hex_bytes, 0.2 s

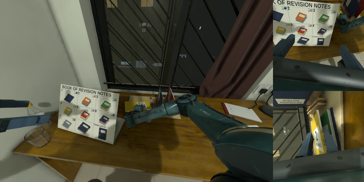R 58 499 505, 44 39 81, 7 89 -46, 28. L -303 194 190, 31 63 71, 90 5 -44, 110. Base. Camera 1308, 0 55 84, 100 0 0

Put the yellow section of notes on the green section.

87B8297516CC7E46E2BFC800800800800800800000800800800
